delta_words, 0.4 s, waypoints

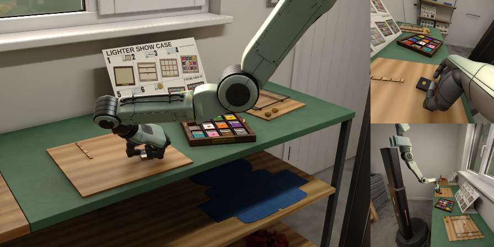R -115 605 1153, -12 91 40, 95 -1 31, 23, tips 22 27 129, 22 86 130, 8 53 89, -13 48 80. Base. Camera 629, 0 40 92, 100 -1 0

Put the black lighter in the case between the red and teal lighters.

R left 1 down 8 tipaway 0 open 1i500500500m500500500r500500500 B500500500
